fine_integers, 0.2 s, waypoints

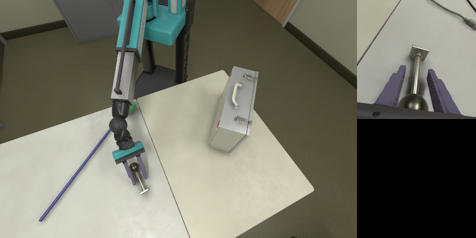R 868 350 28, 56 53 -63, 77 -62 16, 44. Camera 911 543 825, -44 -15 -88, -36 93 2
86809,34999,2756,-23449,-12296,-12097,4445

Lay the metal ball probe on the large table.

86521,35099,5045,-23451,-12306,-12093,4445
